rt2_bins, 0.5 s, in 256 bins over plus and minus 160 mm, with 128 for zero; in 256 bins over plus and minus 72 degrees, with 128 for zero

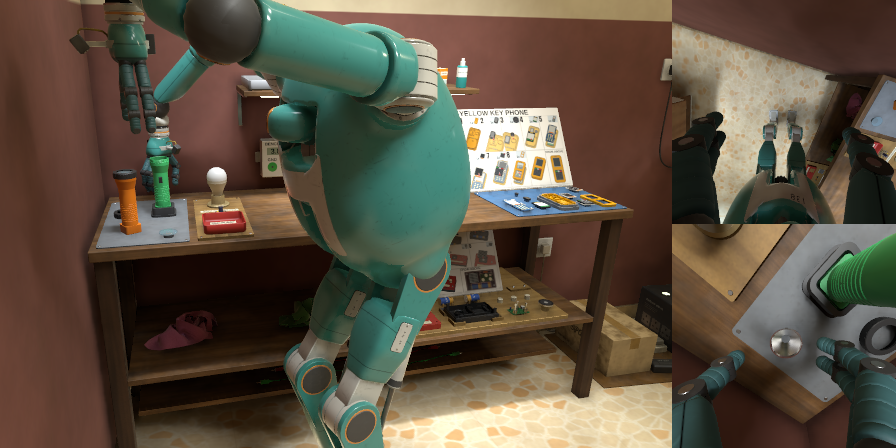R 264 -708 786, 1 0 -100, 85 53 1, 79, tips 0 -53 146, 12 44 147, -12 44 147. L 440 11 1089, 0 0 -100, 0 -100 0, 126, tips 0 75 145, 12 -74 147, -12 -74 147. Base. Camera 592 979 1221, -46 -83 -32, -88 48 2

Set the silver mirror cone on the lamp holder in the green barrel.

0 128 127 119 128 128 130 129 128 132 128 128 124 128 128 124 128 128 128 128 128 128 128 0 128 128 128 128 128 128 128 128 128 128 128 128
